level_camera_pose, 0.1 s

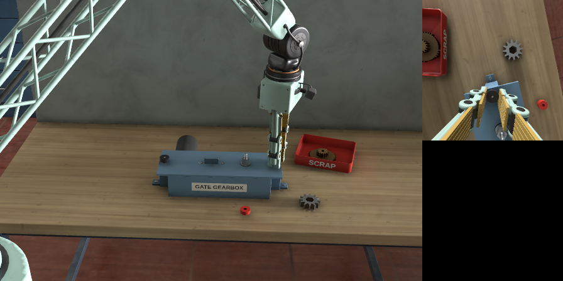R 185 782 1275, 0 100 0, -41 0 -91, 25. Base. Camera 884, 0 50 87, 100 -1 0
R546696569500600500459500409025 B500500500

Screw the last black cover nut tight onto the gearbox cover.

R546696569500600500430500428018
